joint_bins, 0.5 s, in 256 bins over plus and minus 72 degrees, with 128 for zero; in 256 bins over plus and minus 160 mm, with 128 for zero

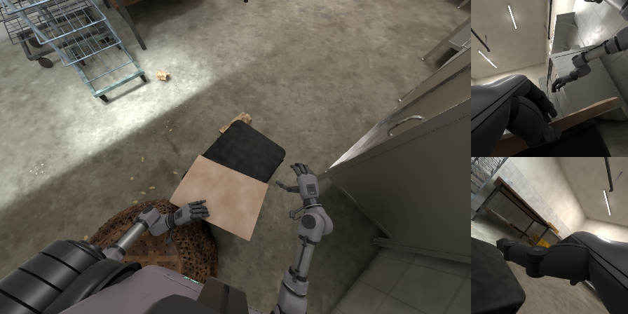R joints -15 0 118 47 -36 -46, 478 -163 432, 59 29 -75, 68 33 66, 35, tips 99 30 87, 24 81 125, 5 80 125, -13 77 121, -31 61 110. L joints -38 24 89 144 -67 -122, 177 156 323, 39 -78 -49, -48 28 -83, 12, tips 15 -28 125, 21 -58 126, 5 -52 126, -11 -54 122, -37 -88 109. Torso joints 30. Base. Head 20 69. Camera 213 19 1117, 34 13 -93, 34 -94 0

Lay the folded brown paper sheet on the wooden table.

128 128 128 128 128 128 94 128 128 128 128 128 128 128 128 128 128 128 128 128 128 128 124 131 135 137 127 125 0 128 123 128 128 135 128 128 130 128 127 130 128 128 128 128 128 128 128 128 128 128
